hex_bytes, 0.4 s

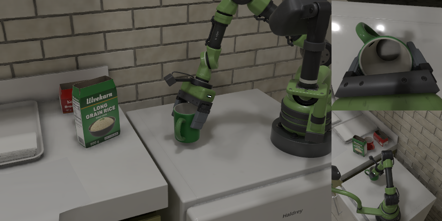R 55 485 921, -35 90 -25, -58 0 82, 78. Camera 518, -1 44 90, 100 1 0

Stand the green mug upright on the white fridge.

7C180287E800800800458
